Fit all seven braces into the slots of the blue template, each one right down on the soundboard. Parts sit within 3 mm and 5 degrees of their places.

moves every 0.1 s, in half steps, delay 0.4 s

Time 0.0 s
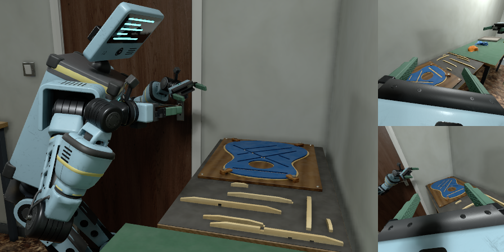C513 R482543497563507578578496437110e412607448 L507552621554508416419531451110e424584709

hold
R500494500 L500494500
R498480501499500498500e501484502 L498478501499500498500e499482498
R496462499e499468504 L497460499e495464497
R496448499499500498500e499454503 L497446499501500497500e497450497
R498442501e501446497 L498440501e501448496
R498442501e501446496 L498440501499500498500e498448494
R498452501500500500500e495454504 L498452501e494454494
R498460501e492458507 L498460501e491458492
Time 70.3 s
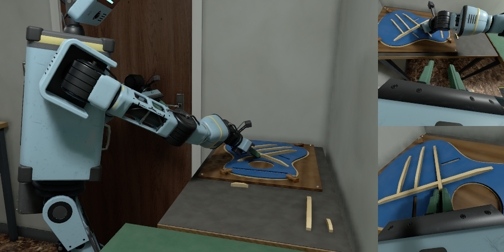C513 R577615600573559534541502409016e492564522 L478572614569559458448501415036e384590653

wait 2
R500490500 L490504510500498500500e488508489
R500480498 L477512523500496502500e468508490
R495468488500504500500 L458520542502492502500e436500499
R487464473500508500500 L443528561502490502500
R476472449500516500500 L433534571502488504500
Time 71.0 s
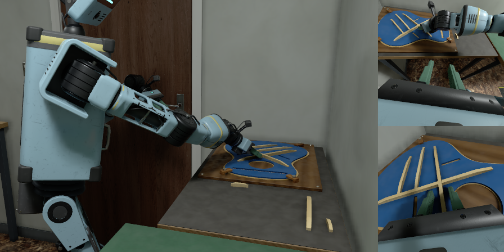C513 R577614600573559534541502409036e492564521 L477573615570559458448501414036e383591652

R465484428500522500500 L428534575502488504500
R458494412500526498500 L426534575502486504500
R457498404500530498500 L426536577502486504500
R455500402500530500500 L428536577502486504500
R455500404500530500500 L428536577502486504500
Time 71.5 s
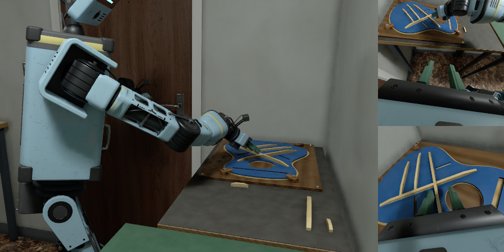C513 R572607590576559526531502405036e495568508 L462580631571561466456501410036e358588652

R455502402500530498500 L428538577502486506500
R453502402500530498500 L428538577502486506500
R453502402500532500500 L428536577502488504500
R453502404500530500500 L426536577502488504500
R458508412500528500500 L426536577502486506500
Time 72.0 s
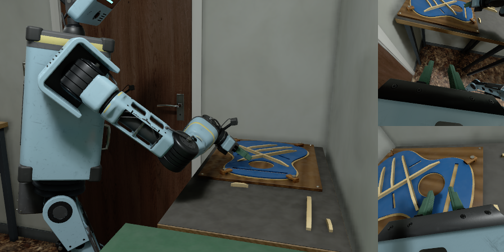C513 R560606564581558505505502400036e491576488 L442590651572565476468500405036e335583642

R465514426498524500500 L428536575502486506500
R476522453498516500500 L428538575502486504500
R487528475500508500500 L429540569500488504500
R494526492 L438546543500490506500
R498518498 L449554514502492506500
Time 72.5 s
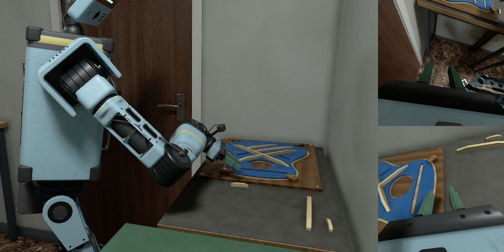C513 R548607542580558486482502402036e487580476 L424598670572568484478500402036e325580635

R500510500 L465564476502494504500
L475574445
L481578429500500504500
L483580427500500504500
L483580427
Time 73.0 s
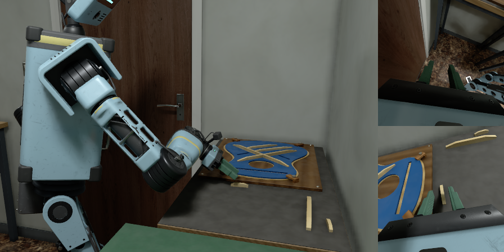C513 R546613537579558482477501403036e483582473 L407613679570571491488500401036e320580625

L482580425502500504500
L482578425
L482578425500500504500
L481578427
L481580427500500504500
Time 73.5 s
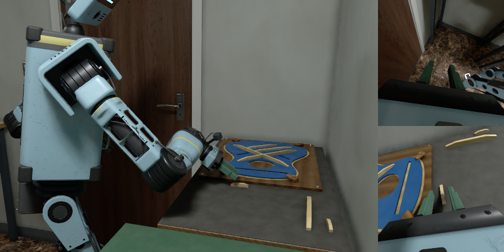C513 R546613537579558482477501403036e483582473 L402634660568573492488501401036e319582604

L482580425e519502439
L482578425500500504500
L482578425
L481578427500500504500
L483576431
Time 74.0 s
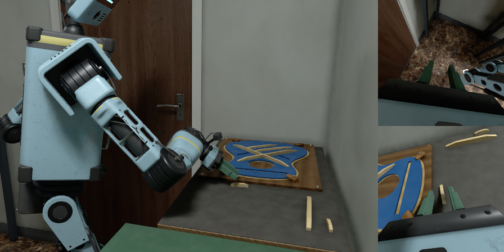C513 R546613537579558482477501403036e483582473 L397656640567574492488500401036e322582587

L485570435502500502500
L488550451
L491532470500500502500
L495516486
hold
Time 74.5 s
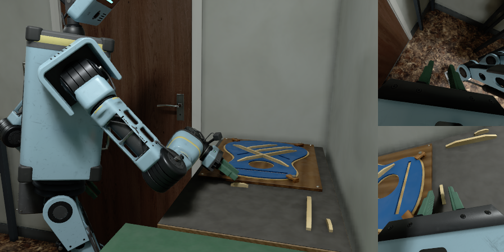C513 R546613537579558482477501403036e483582473 L393675622565575492488500401036e326583578

hold
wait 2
R506506498
R512514497
R516522497498500500500
R516526497
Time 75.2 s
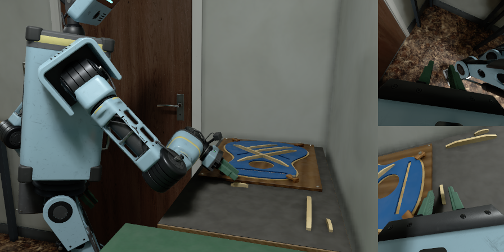C513 R546613537579558482477501403036e483582473 L392681617564576493488500401036e329584575

R512522499
R504514498
R500508500
R500502500
hold
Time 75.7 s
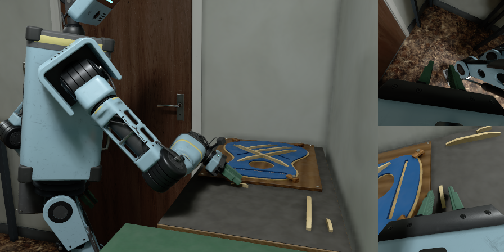C513 R550618536579558481477500403036e483583473 L392681617564576493488500401036e329584575

R500500500500500500464
R500500500
hold
hold
hold
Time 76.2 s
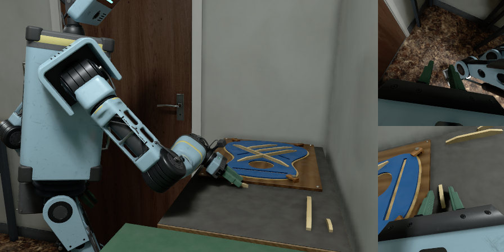C513 R550619536579558481477500403035e483583473 L392681617564576493488500401036e329584575

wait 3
R500492500
R500482500
R500468498
R500458498
R500452500
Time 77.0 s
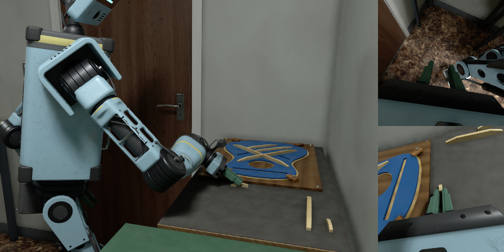C513 R550619536579558481477500403008e483583473 L392681617564576493488500401036e329584575

R502452500
R502462498
R500478498
R500490500
hold
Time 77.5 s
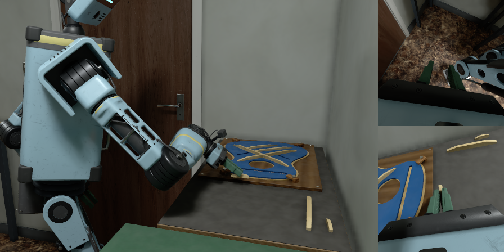C513 R549609536579558481477500403008e485581472 L392681617564576493488501401036e329584575

hold
hold
B502501499
B508505497
B517511495
B526517492
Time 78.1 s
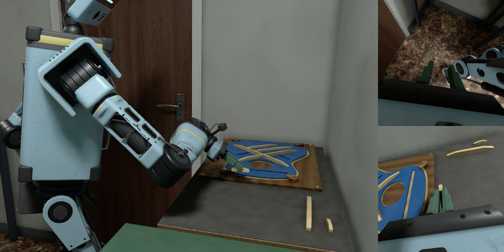C513 R550605536579558481477500403008e487579472 L392681617564576493488500401036e329584575

B534522489
B541526486
B547529485
B551531483
B554533482
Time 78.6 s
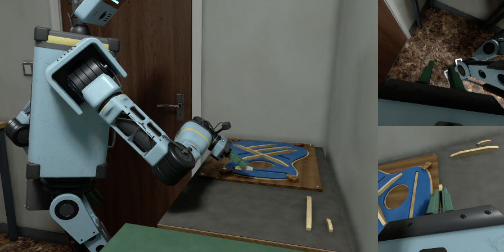C513 R555604541579558480475501403008e490579477 L399681625564576491486501401036e334584582

B556535482
B556535482
B555534482
B553533483
B549530484
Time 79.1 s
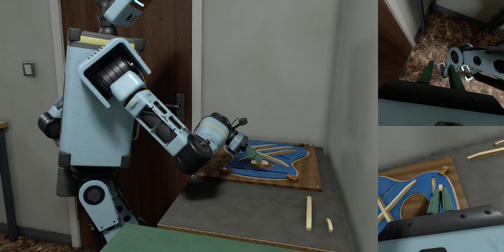C513 R575605559577558475468501405008e507579501 L425681654564576487479501402036e359584617

B542526486
B536522488
B529518490
B520513493
B511508496
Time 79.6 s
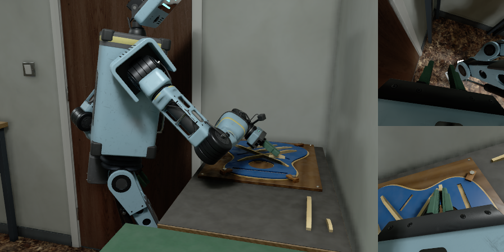C513 R595605575575558470462500407008e523579521 L451681678562576483473500404036e382584646

hold
hold
hold
hold
hold
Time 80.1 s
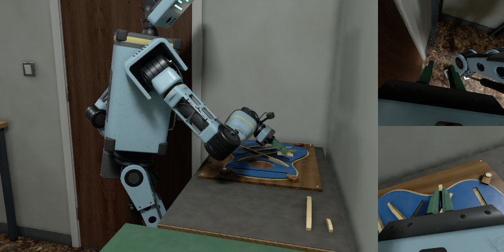C513 R602605580575558468460500408008e529579528 L460681687562576481471500404036e391584656

hold
hold
R493500507502496500500
R486500516502490500500
R471502528504480499500
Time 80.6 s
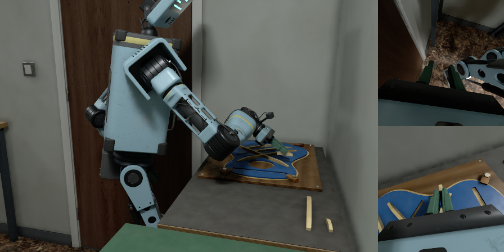C513 R601605579575558468460500408008e528579528 L460681686562576482471500404036e391584656

R461502539506474499500
R451502546506468501500
R450502551506466501500
R448502551508466501500
R448502551508466503500
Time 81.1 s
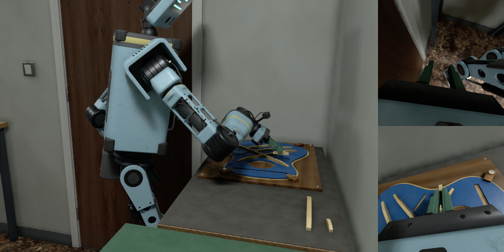C513 R596605585579558480473503404008e526580525 L460681686562576482471500404036e391584656

R448502551506466503500
R446502553506464503500
R446502553506464503500
R446502551506466503500
R448504549506468503500
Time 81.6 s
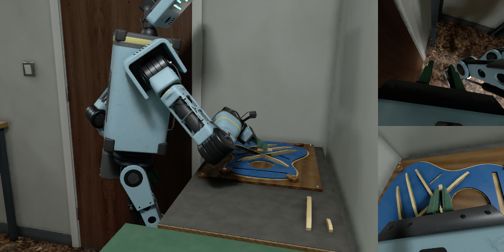C513 R582605599580560509504509401008e523580520 L460681686562576482471501404036e391584656

R451508542506470503500
R464516533504476503500
R478522521502484502500
R489522509
R496516502
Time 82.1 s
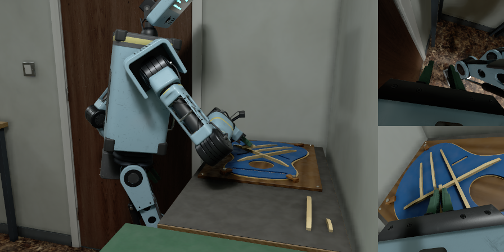C513 R568606613571561536534515407008e521580517 L460681686562576482471500404036e391584656

R500508500
hold
hold
R500500500
hold
